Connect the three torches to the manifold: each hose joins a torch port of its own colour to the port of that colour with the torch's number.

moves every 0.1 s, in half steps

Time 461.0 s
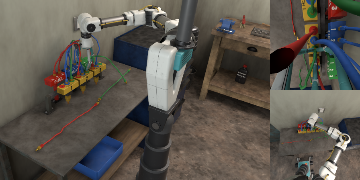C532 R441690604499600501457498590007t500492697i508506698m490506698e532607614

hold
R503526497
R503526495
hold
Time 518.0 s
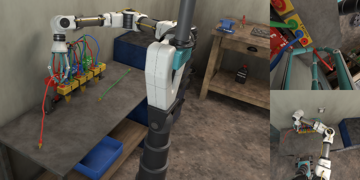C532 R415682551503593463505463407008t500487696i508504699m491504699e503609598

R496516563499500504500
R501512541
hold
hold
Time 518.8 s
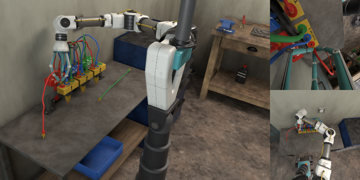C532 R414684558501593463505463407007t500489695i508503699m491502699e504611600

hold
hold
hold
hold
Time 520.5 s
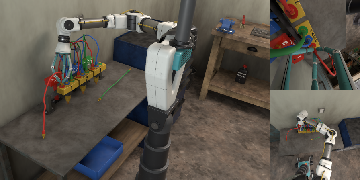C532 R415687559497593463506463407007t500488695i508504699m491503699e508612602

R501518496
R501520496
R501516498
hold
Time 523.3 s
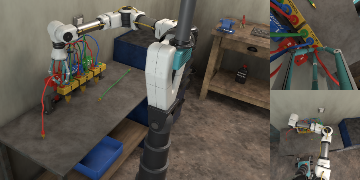C532 R415689559500600501492501400010t500491699i511506699m489506699e499605595

hold
hold
hold
hold
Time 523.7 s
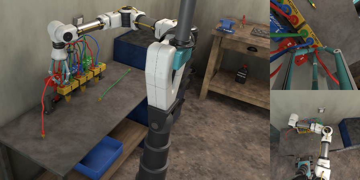C532 R415689559500600501491501400008t500492698i510505699m490506699e499605595

R502498501t500516493i476487489m524486489
R501498506
R501504506
R501510506t500519492i472484487m528483487
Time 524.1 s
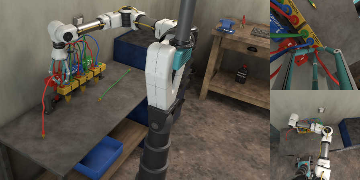C532 R415689559500600500491500400008t500493698i510506699m490507699e499605596

R501520504t500522490i468482483m532480483
R502528501500500500500t500525488i464479480m536478480
R502534501t500527487i463478479m537477479
R503536503t500529486i460477477m540476476
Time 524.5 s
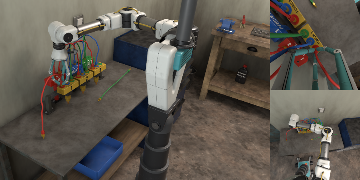C532 R415690559499600500492500400007t500494697i510506698m490507698e499606596

R503536503t500529486i459476476m541475476
R503532503
R502520501t500530486m541475476
R502510501m541475476
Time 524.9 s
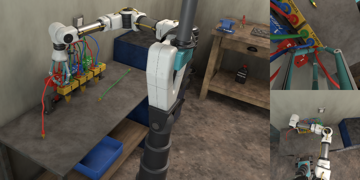C532 R415691560499600500492500400007t500494697i510506698m491507698e499607596

R502502500
R502498500
R502498500
R502498500
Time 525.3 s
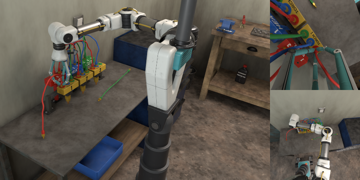C532 R415691560500600500492500400007t500494697i510506698m491507698e499607596

hold
R502498500
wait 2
R501496498
hold
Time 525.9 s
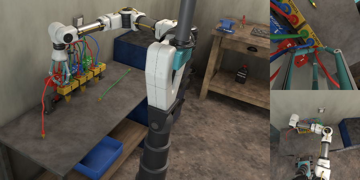C532 R415691560500600500491500400007t500493697i510506698m491507698e499607596

R501494498
hold
hold
R501496498t500526488i463479480m537477479
Rt500507495i483490491m517489491
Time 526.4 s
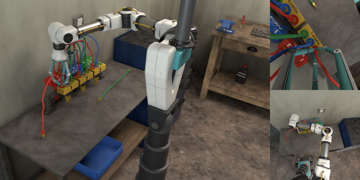C532 R415691560500600500491500400007t500493697i510506698m490507698e499607596

Rt500485501i507504500m493503500
R501494498t500477502i516510501m484509501
R500490498510500500500t500476503i518511502m482510502e492486494
R501486494520500499500t500482502i511507501m488506501e477478483
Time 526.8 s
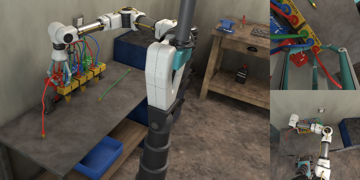C532 R415691560500600502491502400047t500470699i526515699m474515700e499606596

R500476482535500500500t500489501i503502500m497501500
R501462469546500502500i499500500
R506440439545500506500t500498500i499499500m501500500
R514420410536500512500t500501500m501500500
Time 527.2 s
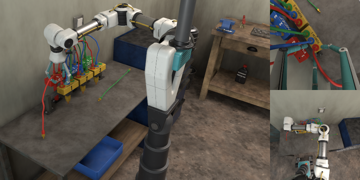C532 R415684556498597524491524403053t500462700i526515699m473515699e493601590

R519410387516500517500t500504500
R524410375498502519500t500506499
R522420365482504519500t500506499e491468486
R517432361473504517500
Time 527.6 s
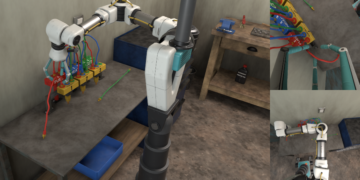C532 R418672539490596526488525404049t500468699i526515699m474515699e489594586

R511450352466506514500
R502472350462508511500
R493506356461510507500
R481540365462510503500
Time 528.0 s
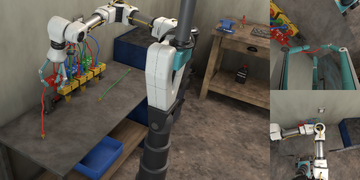C532 R418667513483598506482503402048t500470699i526515699m474515699e486595582

R475564385467508499500
R473574402473508498500
R476568423479506497500e481554470
R482556442483506498500
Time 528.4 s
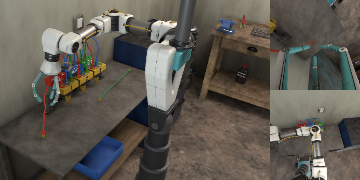C532 R414678497485599492478489403048t500470699i526515699m474515699e481605575

R487536464
hold
R498506490
hold
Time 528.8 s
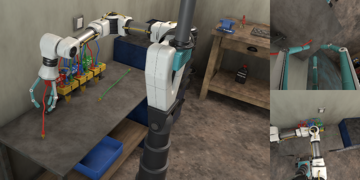C532 R412682493485598489477485404048t500470699i526515699m474515699e480608573

hold
hold
R495506497499518496500
R489512496496540491500
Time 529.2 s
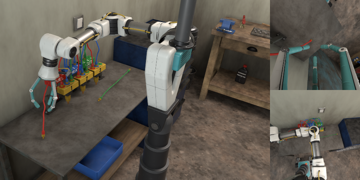C532 R412682493485598489473485405048t500470699i526515699m474515699e480609573

R479522497492568485500
R470528497492588481500
R466536496493604479500
R464544494493614477500e478532450
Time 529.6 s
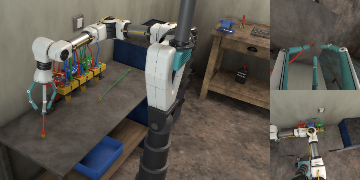C532 R408687493491599490431487429048t500470699i526515699m474515699e478612568

R465564498495618479500e480536449
R467584501497610480500
R481602506499580486500
R492604508500546492500
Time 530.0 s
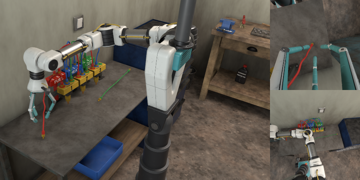C532 R404701494497600492403495476048t500470699i526515699m474515699e475619560

R500592510
R502574508500508500500
R503548505
hold
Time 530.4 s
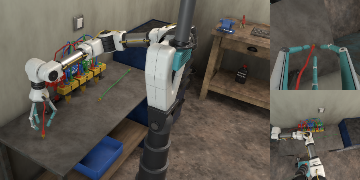C532 R404712495497600492402496481048t500470699i526515699m474515699e476626559

hold
hold
hold
R502518500500500502500
R504538501503502503500
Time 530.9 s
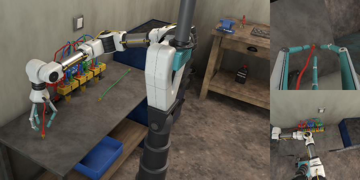C532 R404713495497600492402495481048t500470699i526515699m474515699e476627559

R505554503
R505556505e507524496
R503548503500502502500
R503536503
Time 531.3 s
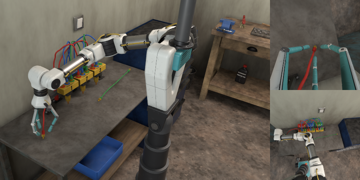C532 R404721496496600493402495482048t500470699i526515699m474515699e477631559

R502522500
R502510500
hold
hold
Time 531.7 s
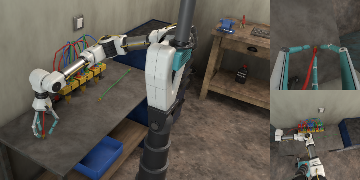C532 R404725497495600493402494483048t500470699i526515699m474515699e478633559

hold
Rt500505500i495498500m505497500
R501500498t500510500i491495500m509494500
R501498498t500511500i490494500m510494500
Rt500511500i490494500m510494500
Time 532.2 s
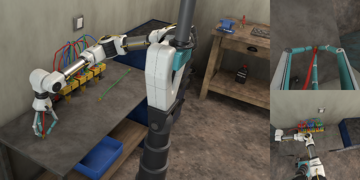C532 R405725497495600493402494483025t500481699i517510699m483509699e478633559

R500496498t500511500i490494500m510495500
R500494498t500503500i496498499m505498499
Rt500510497i487492495m514492495
Rt500518493i477487489m523487489
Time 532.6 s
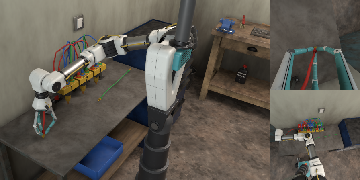C532 R404724497495600493402494483009t500489699i510505698m491505699e478633559

Rt500522491i472484487m527484487
R501498498i473485487
Rt500520492m526484487
hold
R501496498
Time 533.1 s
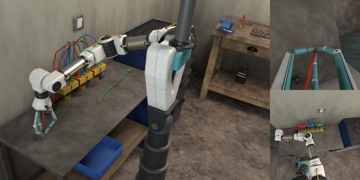C532 R404724497495600493402494483008t500490698i509506698m491505699e478633559

R502482500500502500500
R501464504502504500500
R502436510501510498500
R502414516503514497500
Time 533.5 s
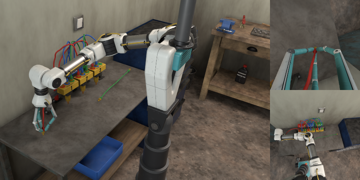C532 R405719498495600494401494486008t500490698i509506698m491505699e478631560

R505390530505522495500e494438528
R510374543506528492500
R515368564510538491500
R521368581512544491500
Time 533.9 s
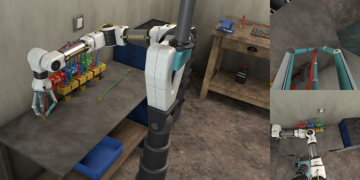C532 R406700506498600498400498502008t500490698i509506698m491505698e478621566

R526374595514550491500
R526378603514554491500e520430551
R523386608515554492500e522428548
R516390611515554492500
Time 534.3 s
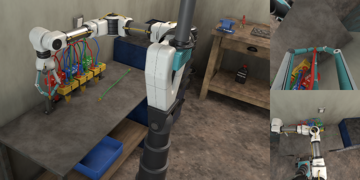C532 R410681523503600505405501530008t500490698i509506698m491505698e481610574

R499400617515550494500
R477414622515546494500t500519492m527485486
R447438623514534497500
R421462621510524498500
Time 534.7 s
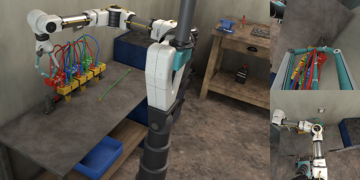C532 R406668543507599511414500552008t500490698i509506698m492506698e483601578

R411486619506516499500
R415504620506512499500e468494444
R453526614
R490546599
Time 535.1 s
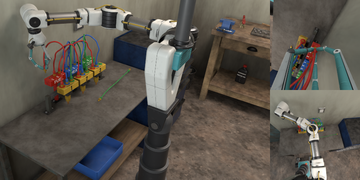C532 R394670562510599513418501557008t500490698i509506698m492506698e478600570

R513558573
R514556550
R508540527
R502522508
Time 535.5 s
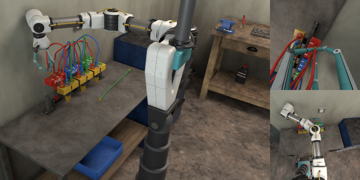C532 R396678570509599513418500557008t500490698i509506698m492506698e481604575

hold
R501502498500500502500
hold
hold
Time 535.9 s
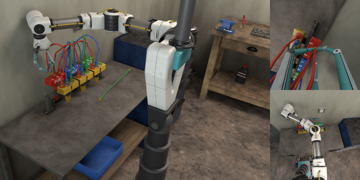C532 R395679571508599513418499557008t500490698i509506698m492506698e481605575

hold
hold
hold
R503496495
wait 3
Rt500518493i473484486m526484486
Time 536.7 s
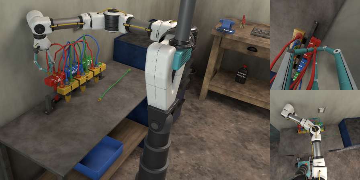C532 R396679570508599513418499557008t500490698i509506698m492506698e481605575

hold
hold
hold
hold
R503504495497500505500
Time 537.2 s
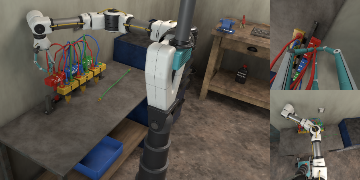C532 R396679570508599513418499557008t500490698i509506698m491505698e481605575

R503510495496500507500
R503514497496500507500
R503514497
R501514498
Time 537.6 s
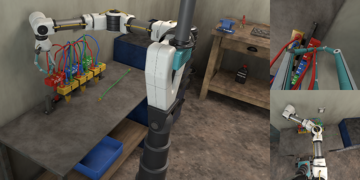C532 R396681570505599511418498557008t500490698i509506698m491505698e483606578

R501516496
R501518498
R501520498
hold
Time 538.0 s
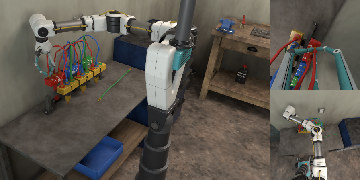C532 R396683570505599511418497557008t500490698i509505698m491505698e483608578

R501512498
R501510498
hold
hold
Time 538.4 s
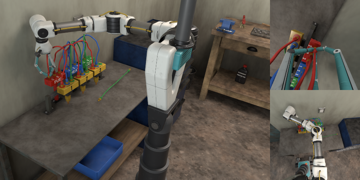C532 R396684570505599511418497557008t500490698i509505698m491505698e483609578

hold
R501504498495500503500t500517494i474485487m525486488
R502504500487500507500t500516495i475486488m524487489
R502504501481500508500t500515494i476487488m523487489e523504529
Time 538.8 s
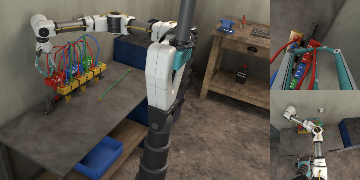C532 R396684570503600509418498557008t500489698i509505698m491505698e484609579

R502504501481500508500t500515495i477487489m522488490
Rt500514495i478487489
R501504496493500504500m521489490
Ri478488490m521489491
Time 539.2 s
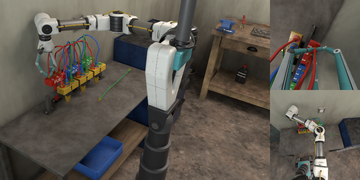C532 R396684570500600501418499558008t500489698i509505698m491505698e487609583

hold
Ri479488490
Rt500513496
Rt500517494i474485487m525486489
R501510496t500528488i462478477m537479479
R501516496t500530486i460477475m539478477
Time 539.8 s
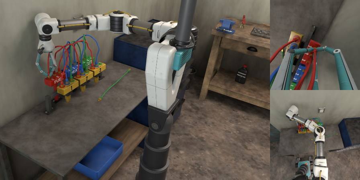C532 R396685570500600501418499558007t500490698i509505698m492505698e487609583

R503522495
R503530495t500529487i460476475
R503534495
R503538495t500530486i461477476m539477477
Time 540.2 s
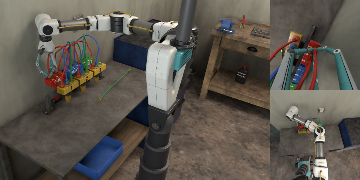C532 R396685570499600501418499558007t500491697i509506698m492505697e487610583

hold
hold
R503520495
R503512495
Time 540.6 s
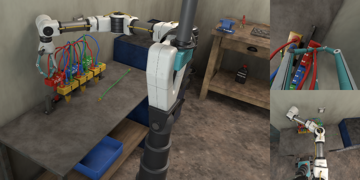C532 R396687570499600501418498558007t500491697i508506698m492505697e487611583

R501506496
R501500498
hold
hold
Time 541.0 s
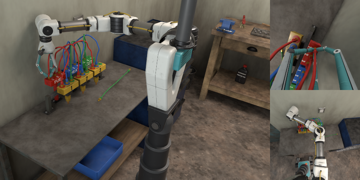C532 R396686570499600501418499557007t500491697i509506698m492505697e487610583

hold
R503498495
R503494495
hold
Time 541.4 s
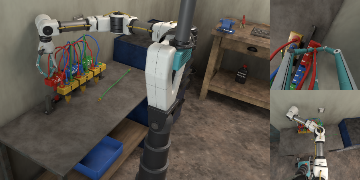C532 R396686570500600501418499557007t500491697i509506698m492505698e487610583

R501492496
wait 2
R501494496t500523490i470482484m530482484
R501496496t500508497i489494496m511494496
Rt500499500i501500500m500501500
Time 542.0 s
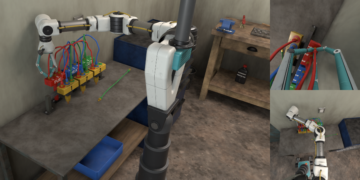C532 R396686570500600501418499557009t500490697i509506699m491506698e487610584

R503492495t500499500i501501500m499500500
R503478495500504500500t500499500i501501500m499500500
R507462494500508500500t500498500i501501500m499500500
R510436491500516500500t500494501i506503500m495503500
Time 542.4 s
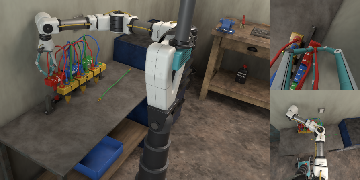C532 R396683570500600501420499559014t500487697i512508699m488507699e488609584

R514414491500524500500t500488501i510505500m489507500e507458511
R516388488500532500500t500489501i510504500e509446510
R516368490500534500500t500493501m494503501e506434507
R510350491500526500500t500497501i503501501e501428496
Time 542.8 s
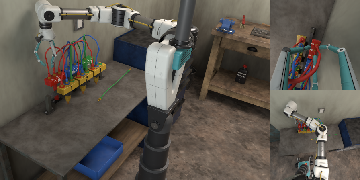C532 R398665568499600501430499572038t500475699i522513699m477513699e489601586

R509342494500516500500e500422492
R521346495498504499500e503424495
R541354499498494499500
R581386502498484500500e558436548
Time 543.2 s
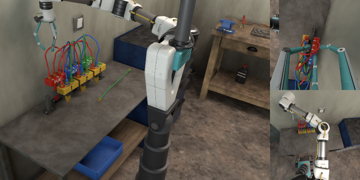C532 R401645568499600500433500574040t500474699i523513700m477513700e490589586

R616420506498474500500e594448577
R643460508498468500500e616472594
R656488509496464501500e627496596
R656520509496460501500
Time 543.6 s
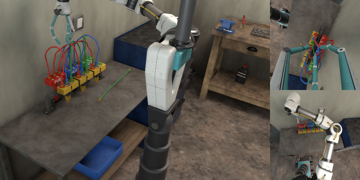C532 R420635570498600499422499563040t500474699i523513700m477513700e506583599

R649546513494456501500
R634576518494454501500
R618598522494452501500
R599616526496452501500
